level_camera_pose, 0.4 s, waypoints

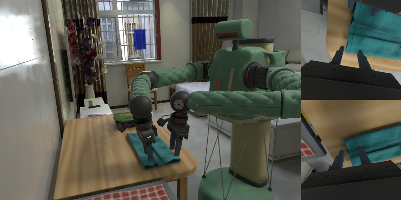R -27 436 865, 9 99 12, -29 -9 95, 42. L 80 436 894, -14 99 5, -28 -9 96, 42. Camera 493, -1 24 97, 100 5 0
R493609466509599512471491595042 L520609474486599505472491596042

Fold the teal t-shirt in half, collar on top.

R493619466509599512471491595042 L520619474
